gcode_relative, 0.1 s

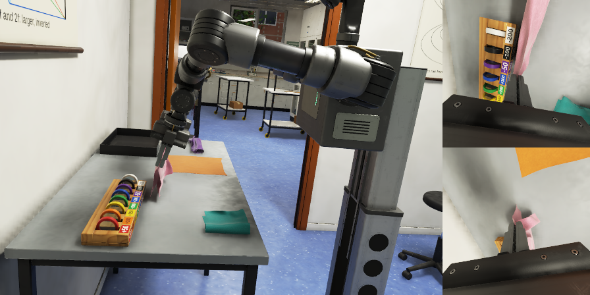R 601 -153 131, 31 3 -95, -95 -8 -31, 2. L 583 62 132, 28 3 -96, -96 -8 -28, 2. Base. Camera 406 1113 464, -1 -97 -25, -100 -1 9

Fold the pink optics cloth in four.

T1 G91 G1 X0.0 Y0.0 Z0.0 A0.0 B0.0 C0.0 S5.3
T2 G91 G1 X0.0 Y0.0 Z0.0 A0.0 B0.0 C0.0 S0.0
